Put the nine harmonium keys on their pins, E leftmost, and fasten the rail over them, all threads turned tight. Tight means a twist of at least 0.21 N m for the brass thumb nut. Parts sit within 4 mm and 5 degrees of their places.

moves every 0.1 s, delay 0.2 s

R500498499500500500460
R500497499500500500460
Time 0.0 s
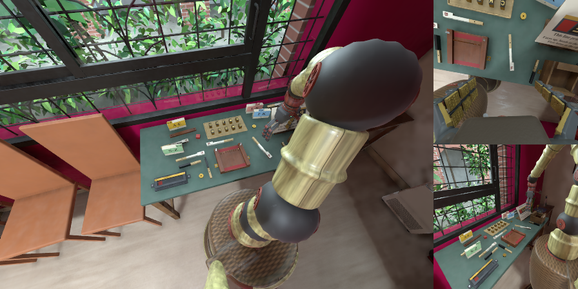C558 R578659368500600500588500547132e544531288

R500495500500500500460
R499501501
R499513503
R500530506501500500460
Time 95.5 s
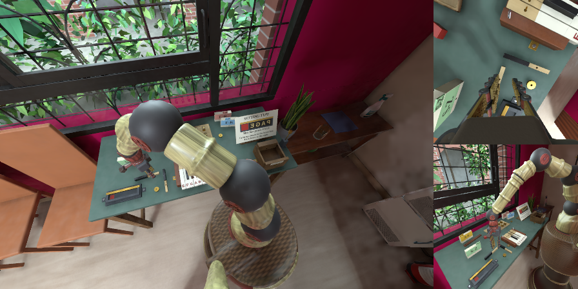C558 R406709334501600500559499420032e470563300

R481500498500513501500
R488499498500509501500
R494498499
hold
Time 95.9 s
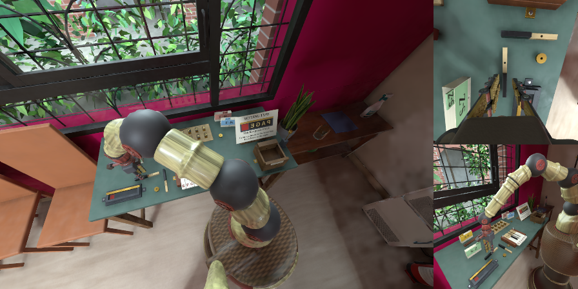C558 R393710333501600500535500406032e463569299

R501498500500500501500
hold
hold
hold
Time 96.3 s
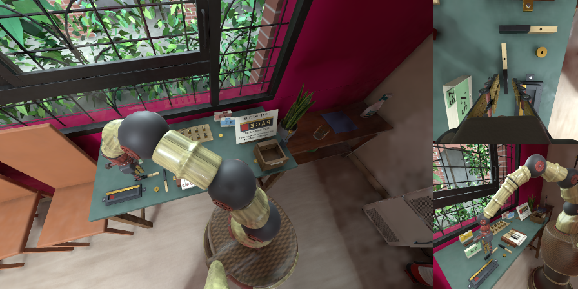C558 R391710333500600500531500405032e462569299

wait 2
R502504500
R502510500
R502514500500499500500
R501511500
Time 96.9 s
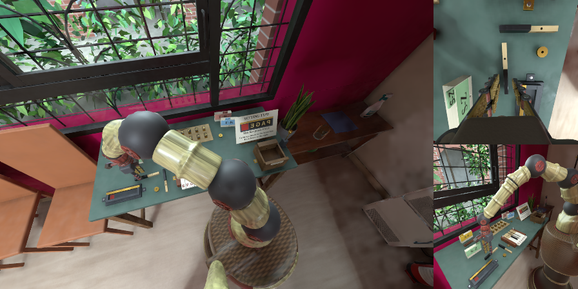C558 R391711334500600500531500405032e462570300

R502506499
hold
hold
R501497500500500500476
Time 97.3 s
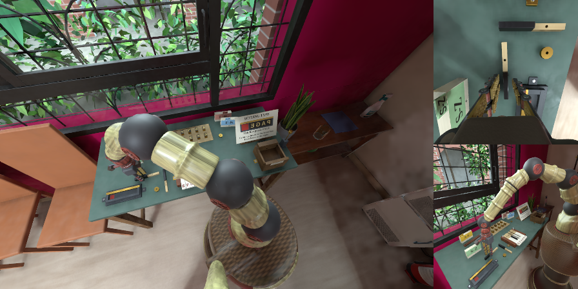C558 R392716333500600500532500405032e460573300

R501498500
hold
hold
hold
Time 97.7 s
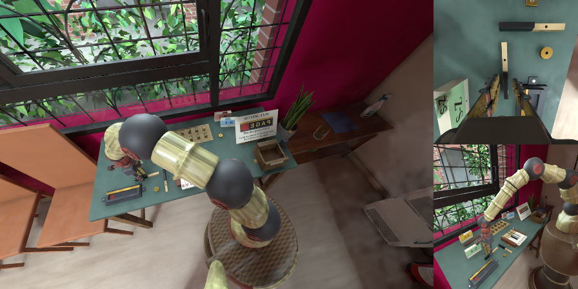C558 R391716333500600500532500405032e460573300

hold
hold
hold
hold
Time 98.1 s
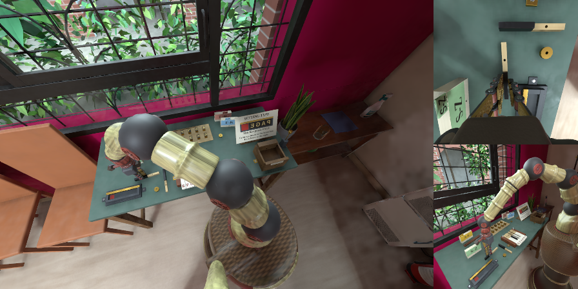C558 R391716333500600500532500405012e460573300

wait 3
R501491500500499500500
R501483500500497500500
R501472500500493501500
R503466499500488500500
R504457499500483500500
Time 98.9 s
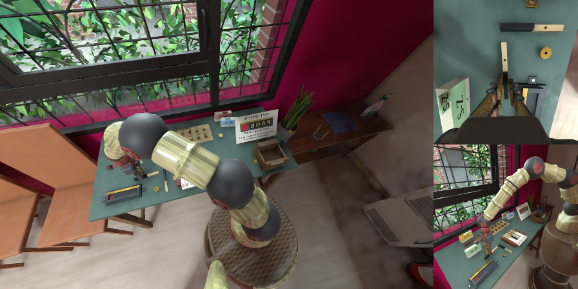C558 R391712334500600500535500406012e462570299

R506453500500479500500
R515457501500477500500
R528468503499476500500
R543484505499475500500
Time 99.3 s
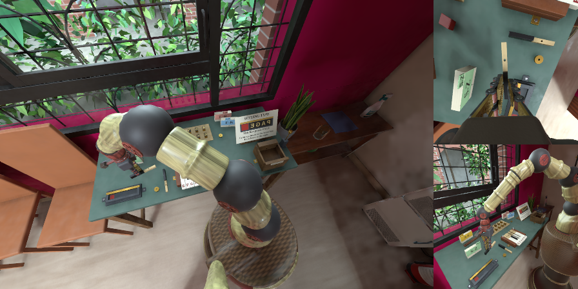C558 R393696334499600500556501417012e470560297

R555497507499474500500
R563507507500473499500
R565509508500473499500
R565510508500473499500
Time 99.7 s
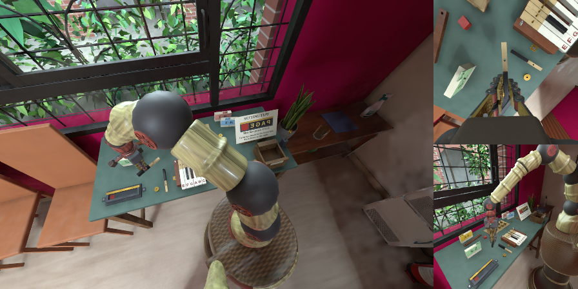C558 R407690335499600499579500438012e479553296

R566510508500474500500
R566510508500474499500
R566510507500474499500
R562509507500474499500
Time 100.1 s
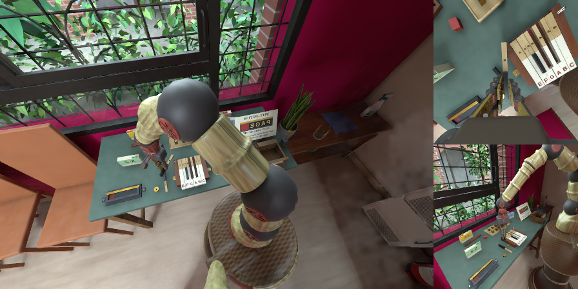C558 R436695339498600498597501475012e494547297

R558509507500476499500
R549507506500480499500
R539506505500484499500
R526503503500489499500
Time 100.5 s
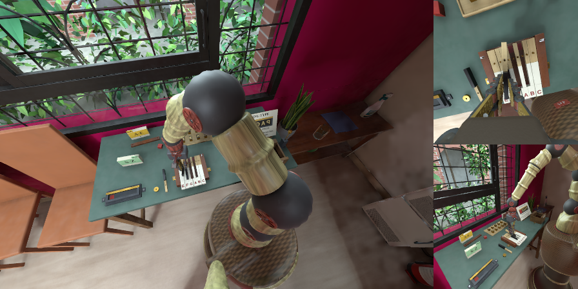C558 R457699341499600497600501506012e501545298

R516501502500493499500
R509500501
R506499501501498499500
hold
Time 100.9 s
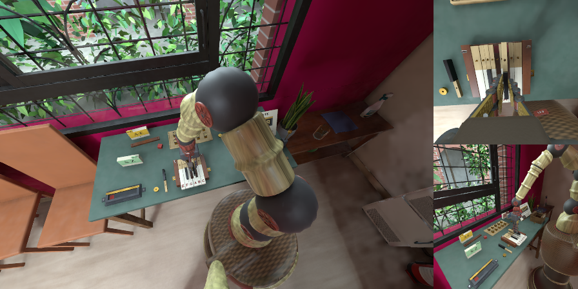C558 R468701342500600497597501523012e505545299

hold
hold
hold
hold
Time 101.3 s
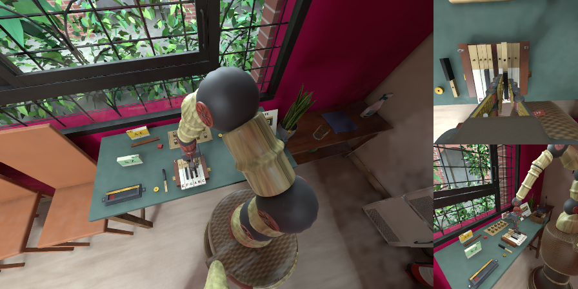C558 R469701342501600498597499524012e506545299

hold
R501500500
R501502500
R501504500499500501500
R501504500
R501504500
R501503499
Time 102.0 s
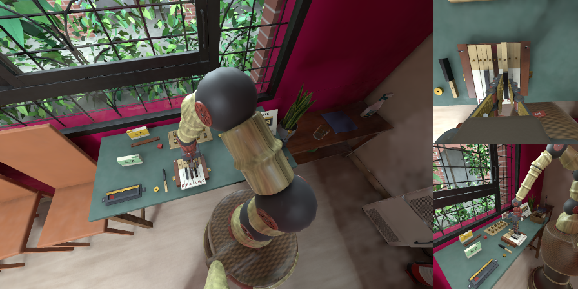C558 R469703343501600497597500524012e505546300

R501503499
R501503499
R501503500
R502503500
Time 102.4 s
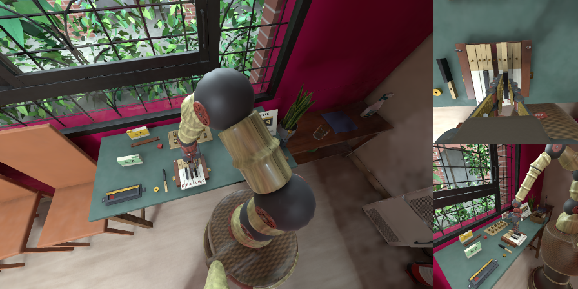C558 R469705342500600497597500524012e504547302

R502504500
R502504499501500500500
R501504499
R501504499501500500500
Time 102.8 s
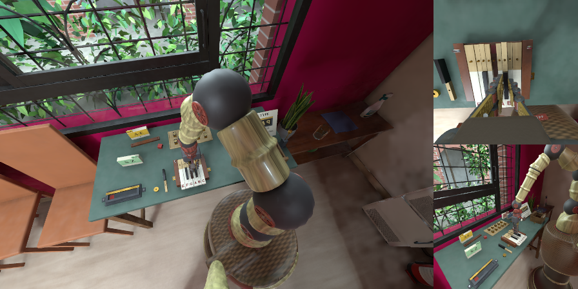C558 R469707343500600497597500524012e503548303

R501505499502500501500
R502505499
R502503499502500501500
hold
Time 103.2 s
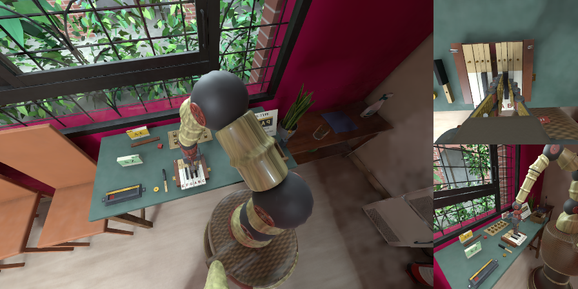C558 R469710342500600499597500524012e503549303

hold
R501499500500500500510
R501499500500500500505
hold
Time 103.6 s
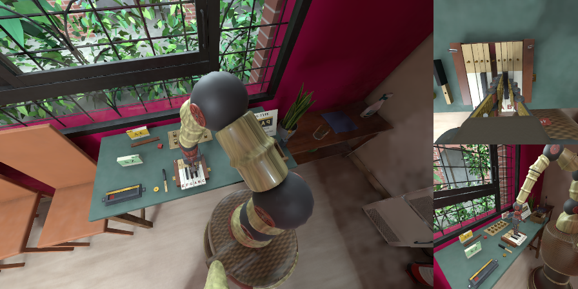C558 R469710342500600500597500524012e502549303

hold
hold
hold
hold
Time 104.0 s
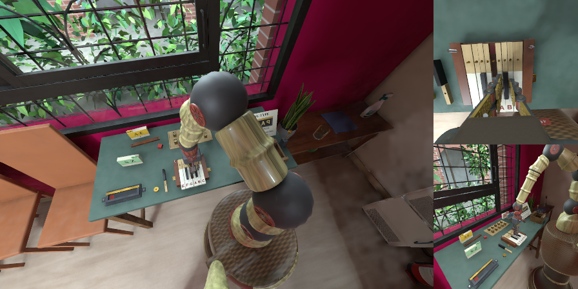C558 R469710342500600500597500524017e502549303

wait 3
R501490499500500500515
R501481499
R498473499
R494472498
R482482494
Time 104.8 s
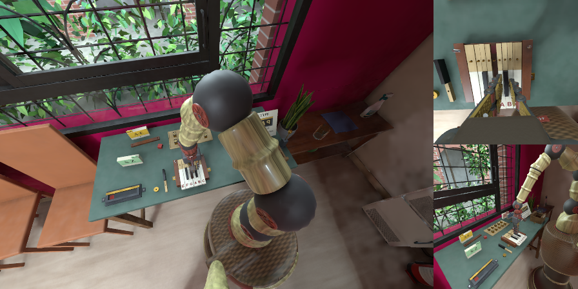C558 R469705342500600500597500524017e505546300

R468494491
R453505486499499500500
R443508484500498500500
R438509481
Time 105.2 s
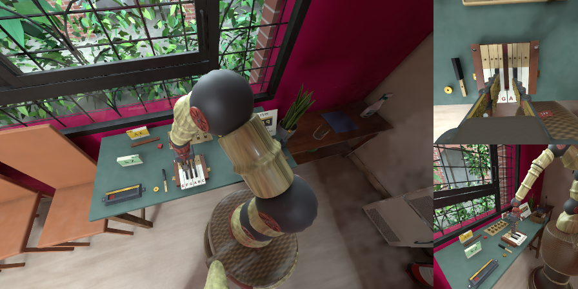C558 R457701339500600500597500525032e500546298

R437508481500498501500
R444507483
R454507486
R471511491
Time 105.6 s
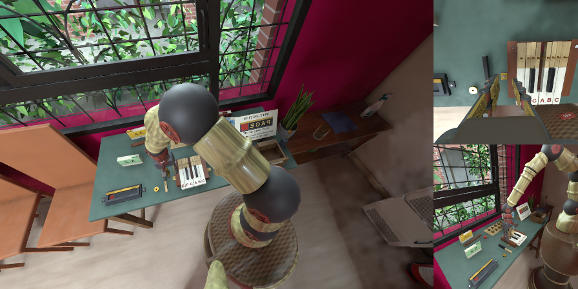C558 R435705333501600500596499527032e489551297

R485513496500499502500
R496509499
R500502500
hold
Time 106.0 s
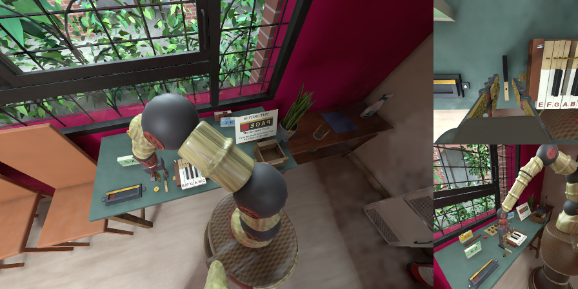C558 R425710330501600500596499528032e480556297

hold
hold
hold
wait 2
R500501503
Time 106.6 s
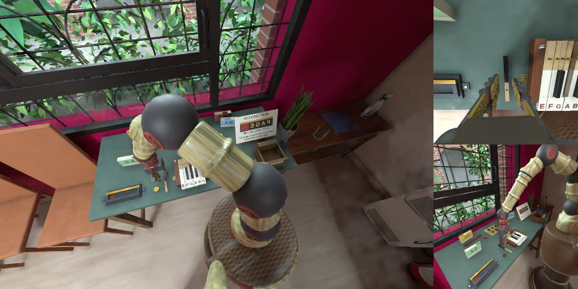C558 R424710330500600500596500528032e479557297

R500504507
R499506510
R499507510499499500500
R499507507
R500507503500500500500
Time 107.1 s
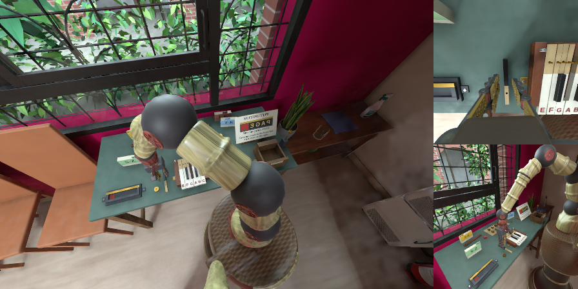C558 R424712333500600500596500528032e478558299

R501504501
hold
hold
R502498499500500500476
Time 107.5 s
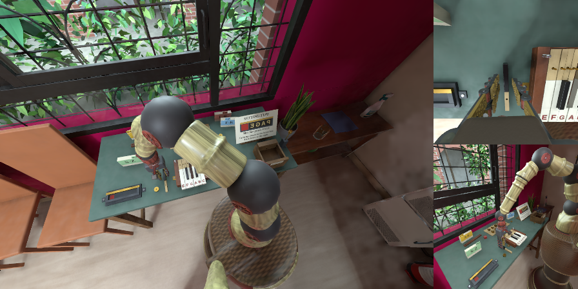C558 R423715335500600500596500528032e476561301

hold
hold
hold
R501498500
hold
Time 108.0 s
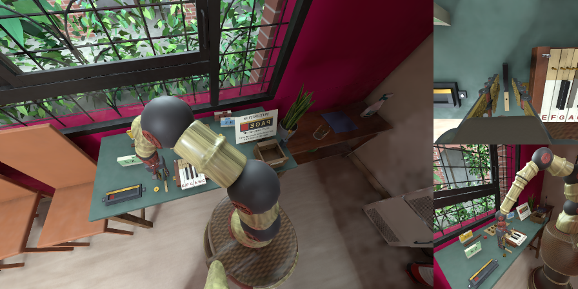C558 R423715334500600500596500528029e476561301

hold
hold
hold
hold
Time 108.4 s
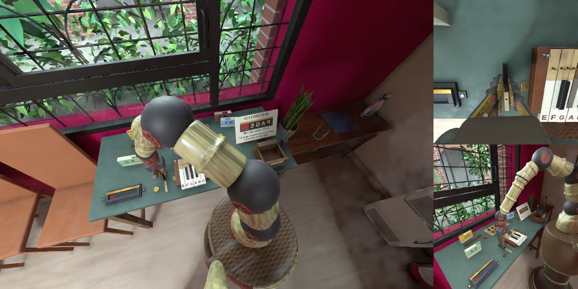C558 R423715335500600500596500528012e476561301

R501493499500498500500
R501488499500496500500
R501485500500491500500
R502485500500485500500
R501483500500478500500
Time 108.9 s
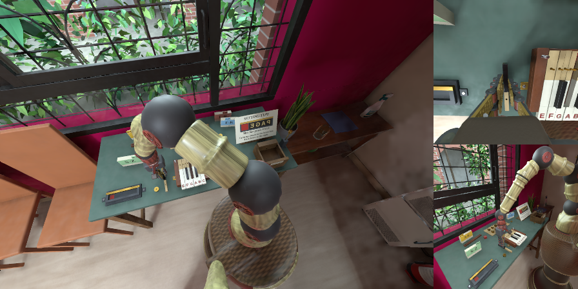C558 R423712334500600500594500534012e478559300

R501479500500472500500
R501475500501468500500
R502474499501465501500
R504475499500464500500
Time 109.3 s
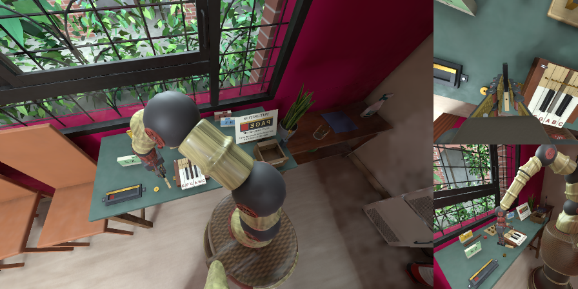C558 R423705335500600500576500565012e481555298

R507478501500463500500
R511483502500463500500
R515488502500463500500
R520493503500463500500
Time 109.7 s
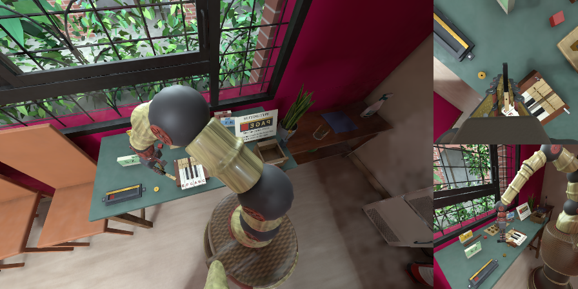C558 R425696335499600500534500594012e486550296

R523496503500463500500
R526499504500463500500
R527500504500463500500
R527501504500463500500
